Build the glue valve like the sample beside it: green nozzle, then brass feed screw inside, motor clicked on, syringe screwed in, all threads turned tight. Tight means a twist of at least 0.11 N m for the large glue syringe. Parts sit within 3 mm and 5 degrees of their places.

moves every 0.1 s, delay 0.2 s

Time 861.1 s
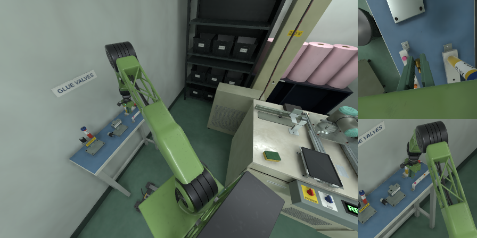C546 R379702454491596474411504546014e428556408

R480460459473510522500
R479465460473511524500
R479471461472512525500
R479478462473514526500
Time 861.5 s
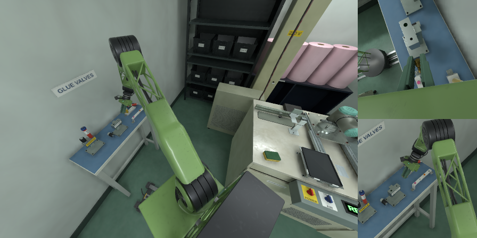C546 R371684437461574445418499558014e435549409

R480484465474516525500
R481489467476518524500
R483493471479519523500
R487502479485516517500
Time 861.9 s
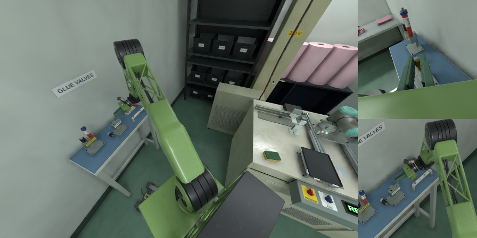C546 R362675420428529437434497575014e437554413

R492511488492511510500
R497514494496505505500
R499513497
R500508499
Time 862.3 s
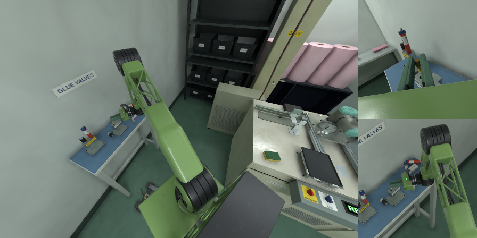C546 R357677413413501451451500587014e431564415

hold
R500500500
hold
hold
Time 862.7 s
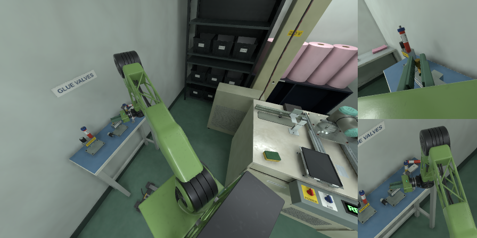C546 R357679412413500451451500587014e430568417

hold
R501502499
R501505499
R501508499
R500510500
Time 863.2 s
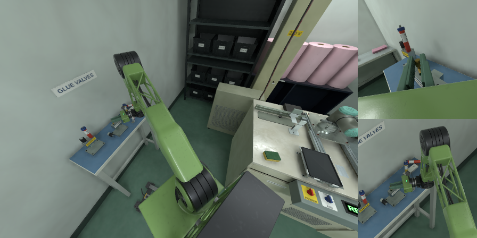C546 R357680412413500451451500587014e430568417

R500511500
R500512500
R500509500
R500507500
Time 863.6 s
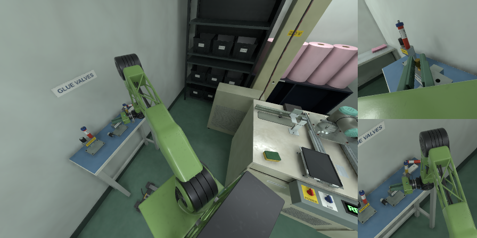C546 R358685412413500451451500587014e429572418

R500504500
R500503500
hold
hold
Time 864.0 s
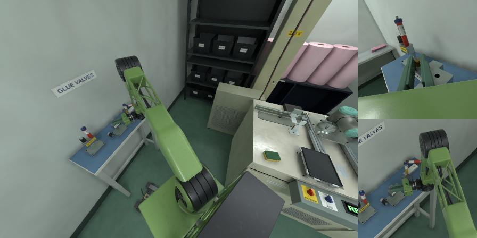C546 R358687412413500451451500587014e428575419

R500501500500500499510
hold
hold
hold
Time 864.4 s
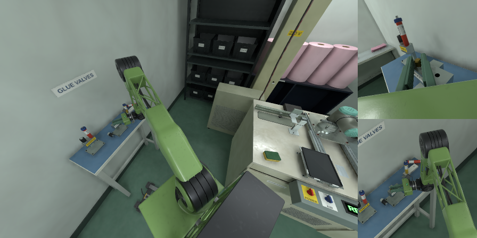C546 R358688412413501451451500587023e428575419

R502499501
R512497506
R522495511501499499500
R526490509506490496500
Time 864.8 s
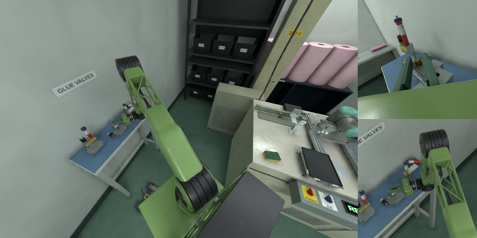C546 R359687412413501451451500587024e429575419

R523487502512480491500
R513487493517475487500
R504489487521473485518
R499491485524473485500
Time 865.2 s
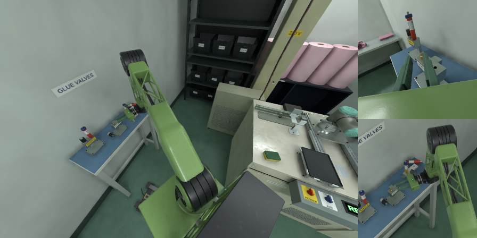C546 R369683415424515436435495576024e437567420

R499491487525474485500
R498491490526475486500
R497491491527475486500
R498490492529476487500
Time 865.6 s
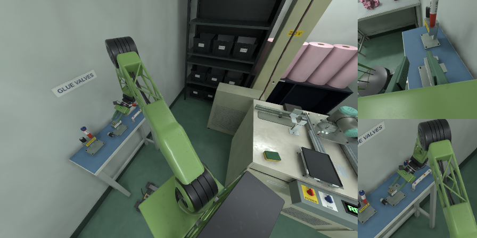C546 R369679409460554426410492542042e431550407

R497489494529476489500
R497492495529476490500
R495498496529475490500
R494504495527474492500
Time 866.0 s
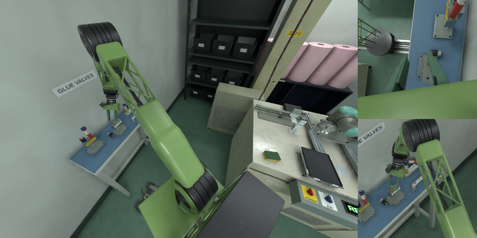C546 R368675407496586448400499505042e422534387

R492510495525474493500
R492517496523474494500
R491521495520473496500
R490522494517473498500
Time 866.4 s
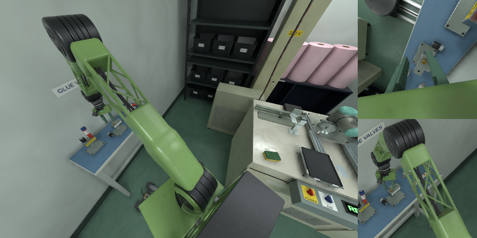C546 R365677405519597489406515469042e412527368

R489522493515473499500
R488522492512473501500
R487522491509474502500
R487522491507475503500
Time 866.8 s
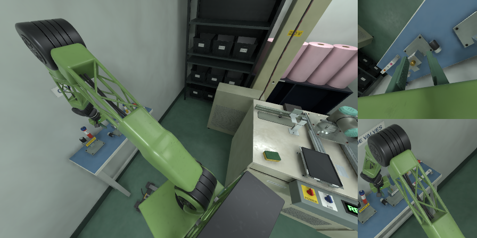C546 R361687403519596521426528439042e403529357

R487525492504476503500
R489526494502479503500
R491525497500485503500
R495521500499491502500
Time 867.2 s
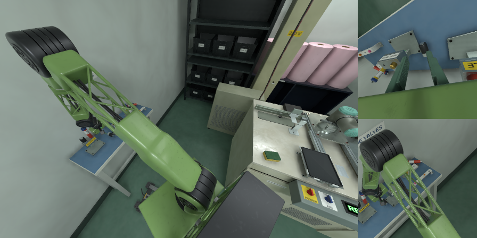C546 R355697399505594534451531419042e396533353

R498517504
R499516505500499500500
R499514505
R500513505
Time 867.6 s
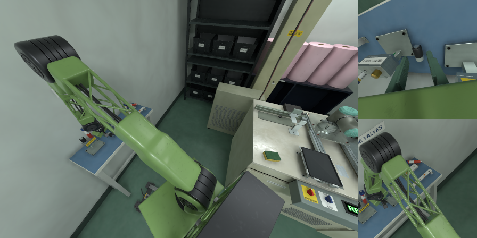C546 R353706399499594533460530413042e393539355

R501508503
hold
R500499500
hold
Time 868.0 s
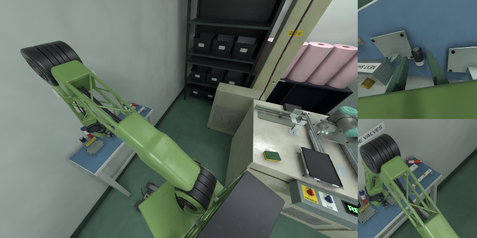C546 R353711401499594533461530413042e391544358

hold
R500500500500500500493
R500505502
R500511504500499500500
R500514506
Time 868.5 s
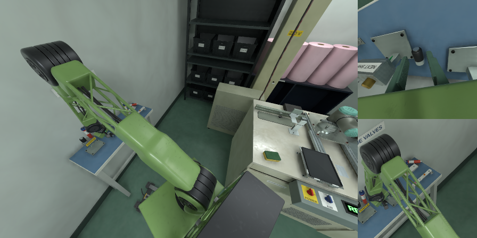C546 R353711401499594533460530413040e391544358

R500514506500499499500
R499512505
R499510504
R500507502
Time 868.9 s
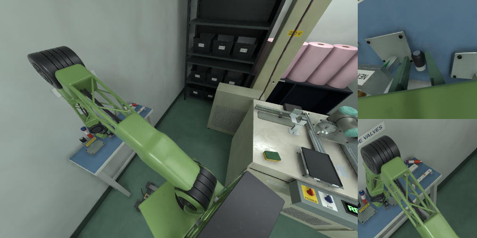C546 R353717404499594533462530413035e389549360

R500505501
R500503501
hold
R500500500
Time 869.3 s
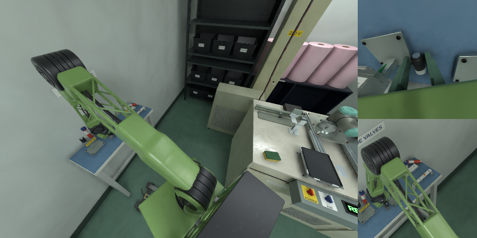C546 R353720405499594533462530413035e388552362

R500499499500500500482
hold
R500500500
hold
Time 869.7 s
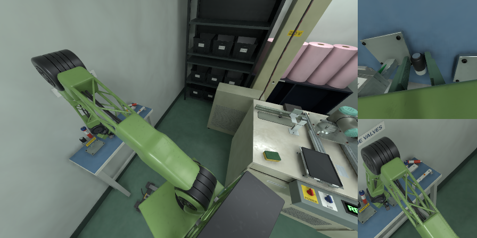C546 R353720405499594533462530413033e388552362

hold
hold
hold
hold
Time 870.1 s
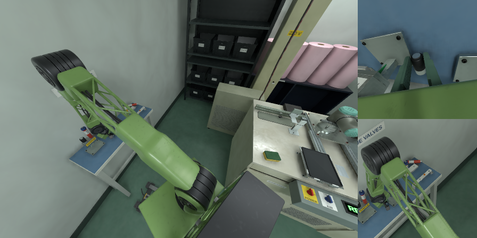C546 R353720405499594533462530413028e388552362

R500493497
R500484495
R501477492
R501474491500501500500
R503467489501503500500
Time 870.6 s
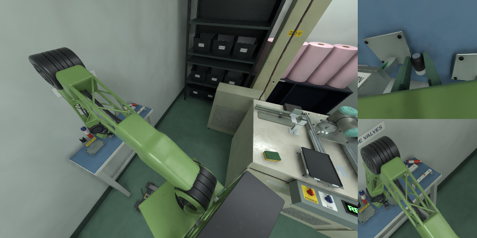C546 R353716404499594533462530413028e389549361

R507460488501507499500
R513459489499513498500
R517462491498519497500
R520466493496523496500
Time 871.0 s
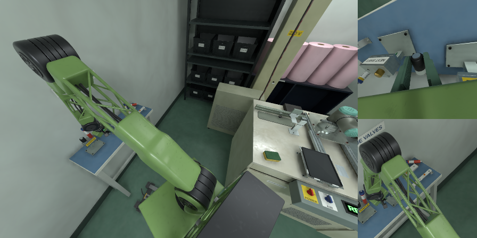C546 R354702399501594534457531415028e394537354

R521470493494525496500
R522472493492527497500
R523472493489528497500
R522472492486529498500
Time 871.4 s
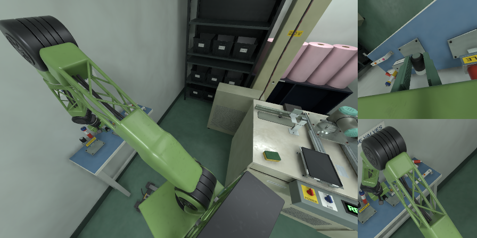C546 R363687395515595526434530431028e402525350

R520472491484529500500
R517474491482529501500
R512477494479528503500
R506484498477528505500
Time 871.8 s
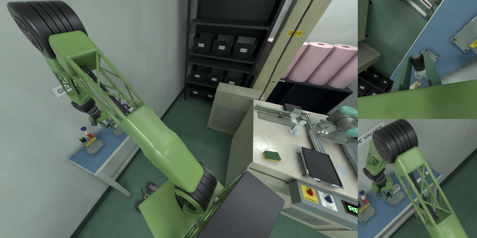C546 R372674391523597499411521461028e412518354

R500490503475528506500
R493496509474528507500
R487501514474527509500
R484503517474526511500
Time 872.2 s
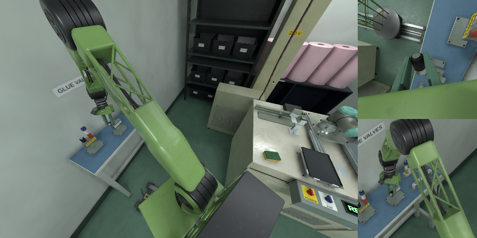C546 R375666390509591460400508497028e422518368

R484503519474526513500
R483503521475526514500
R483503522476526515500
R483503523476526516500
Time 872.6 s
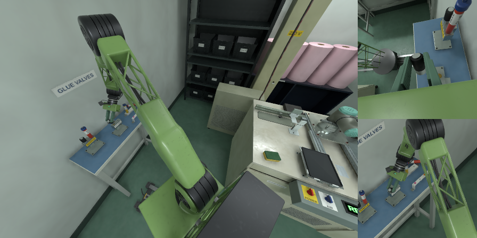C546 R369667396475568432406499534028e429530388

R484505526477526517500
R486508526480524516500
R490513520486518511500
R495516512492512507500
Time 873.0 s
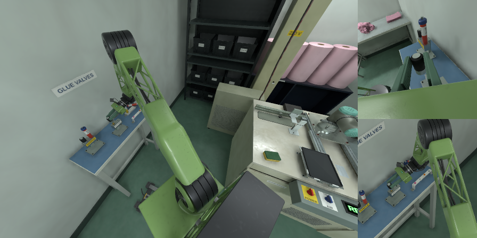C546 R361668406436533431426498568028e433545405

R498516505
R499512502
R500506500
hold
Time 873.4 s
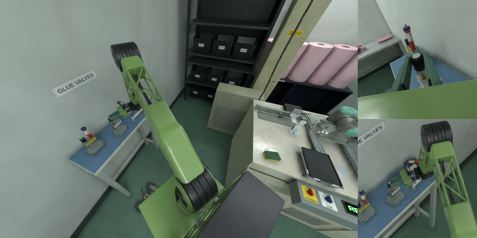C546 R358674412421515441441500580028e432557412

hold
hold
R500502501
R501504501
R501507500
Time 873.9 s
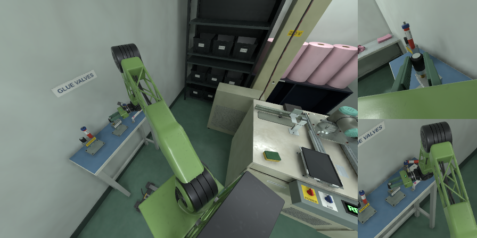C546 R358675412421515441441500580028e432559413

R500508500
R500509500499500500500
R500508500
R500506500
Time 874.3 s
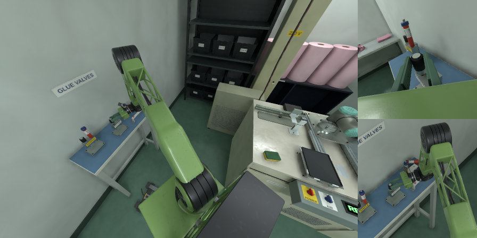C546 R358678412421515441441500580028e432561414

R500505500
R500505500
R500507500
R500509500
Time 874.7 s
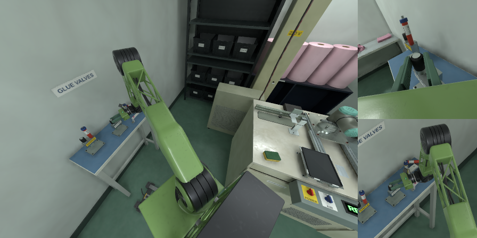C546 R358681412421514441440500580028e431564415

R499510500
R499510500
hold
hold
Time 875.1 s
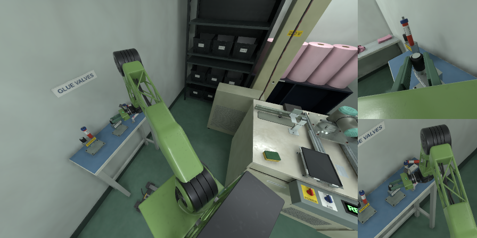C546 R358681413420512441440500580028e430565416

R499507500
R500505500
R500503500
R500501500
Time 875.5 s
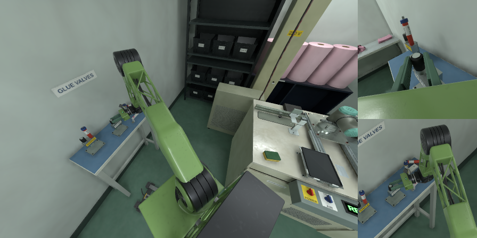C546 R358681412420513441440500580028e430565416

R500500500
R500499500
hold
hold
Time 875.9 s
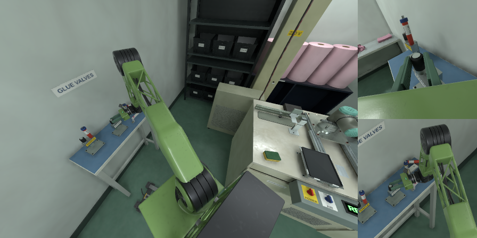C546 R359681412421514441440500580028e431564415

hold
R500500500500500500514
hold
hold
hold
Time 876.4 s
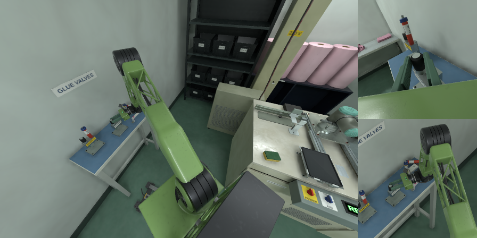C546 R359681412421514441440500580029e431564415

R501500501
R509496507
R519491515
R528488522501501499500
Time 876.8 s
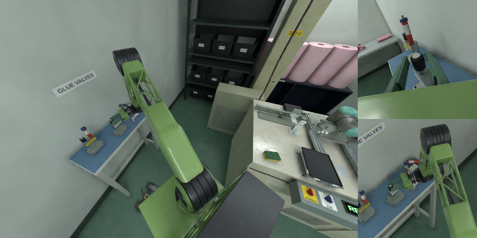C546 R359681412421515441440500580042e431564415

R532487527502500497500
R532490533504499493500
R528495538507499487500
R521501543512501480500
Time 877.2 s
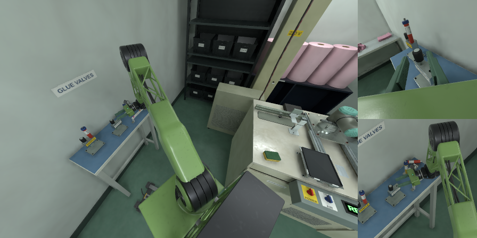C546 R370676421421517442441500581042e441559419

R515506548515502476500
R507511551517504476500
R500516553517506478500
R495517552516507482500
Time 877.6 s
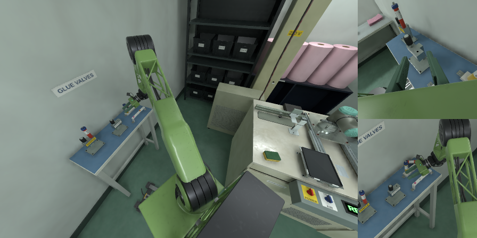C546 R380676440429546447442503581042e451549418

R493519551515507485500
R490521549514506488500
R488521549514506490500
R488522549514507492500
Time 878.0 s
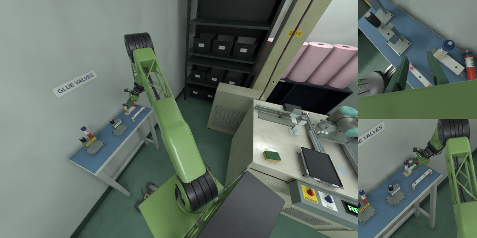C546 R379683463442575467450499587042e449548416

R487522547513507494500
R486522545512507495500
R486523542511506495500
R487521535510505496500
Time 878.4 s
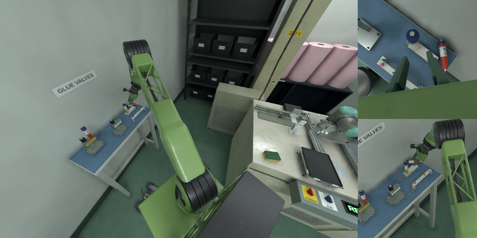C546 R374692485450586488457487590042e444557419

R488520527508505498500
R489519518505503499500
R491517511503502499500
R492515506502501500500
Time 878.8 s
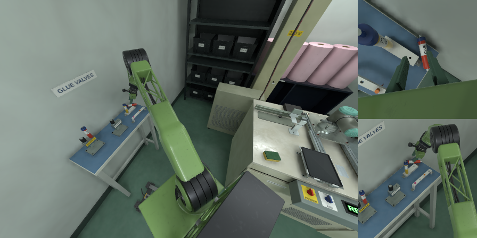C546 R369701501454589504464477590042e439568422

R493513503
R493513501
R493512500
R496508500
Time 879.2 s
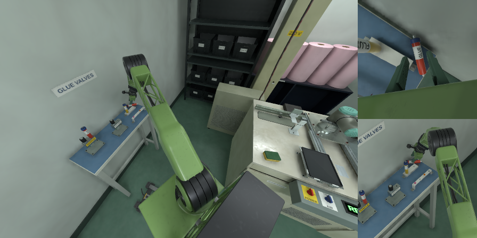C546 R365707504455589507465475590042e437575424

hold
hold
hold
R497506500501500499487
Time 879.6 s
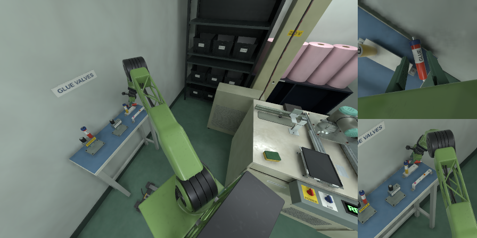C546 R364711504455589508465475590042e435578424

R495511501
R493514501
R494514502500501500500
R495512502
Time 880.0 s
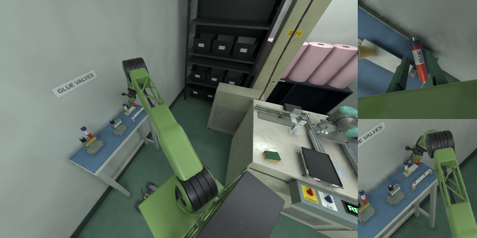C546 R363713505456589508465474590035e434580425

R495510501
R497507501
R498505500
hold
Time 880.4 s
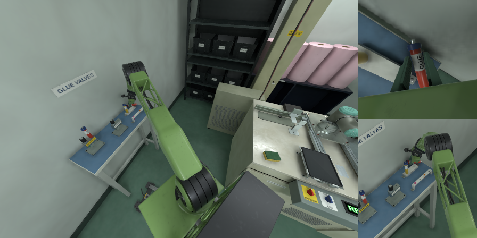C546 R360718505456589509465474590029e432585425

hold
R500500500500500500488
hold
hold
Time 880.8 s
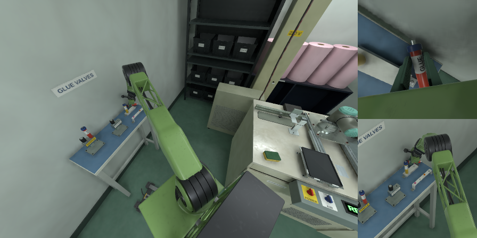C546 R360720505456589509465474590029e432586425

hold
hold
hold
R504492500
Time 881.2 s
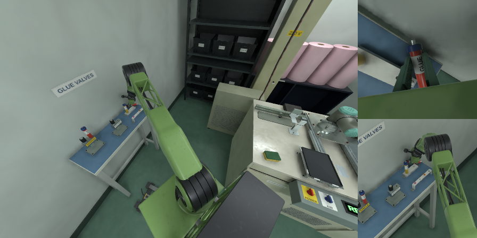C546 R360720505456589509465474590024e432586425

R507484499
R510479498
R511477497
R513469494498499500500
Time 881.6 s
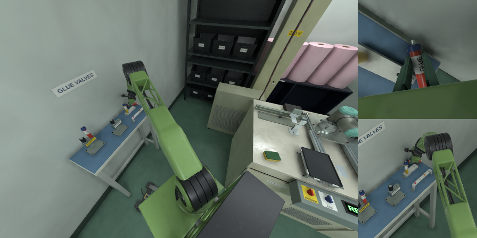C546 R361716505456589509465474590023e433583425

R514461488497498501500
R513457482495497503500
R510457476493497505500
R507457472491496506500
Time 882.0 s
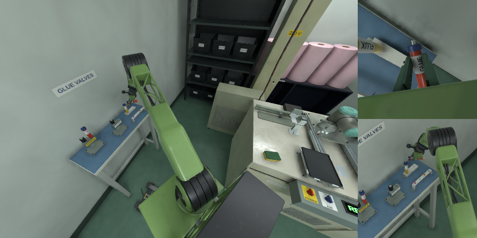C546 R367703502455589506465476590023e438570422

R504457469490495508500
R502458467490495509500
R502458466490494510500
R501457465490494511500
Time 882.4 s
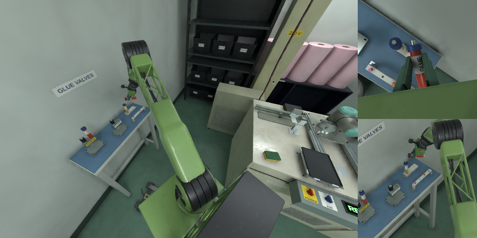C546 R370684490447584494461483591023e444554418

R501457465490495512500
R501457466490495513500
R501457466490494514500
R500459463490494516500
